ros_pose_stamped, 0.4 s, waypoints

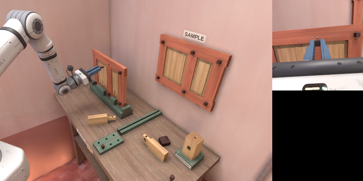R 736 -58 1065, 81 -53 27, -55 -84 0, 13. Base. Camera -95 -546 1503, 82 24 -52, 31 -95 5
pose: {position: {x: 0.7364, y: -0.0576, z: 1.0645}, orientation: {x: 0.580, y: -0.174, z: 0.762, w: 0.228}}
gripper: {position: 0.0130}
base: {forward: 0.0000, left: 0.0000, turn_left: 0.000}

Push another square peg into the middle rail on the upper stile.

pose: {position: {x: 0.7549, y: -0.0654, z: 1.0678}, orientation: {x: 0.575, y: -0.170, z: 0.767, w: 0.227}}
gripper: {position: 0.0000}
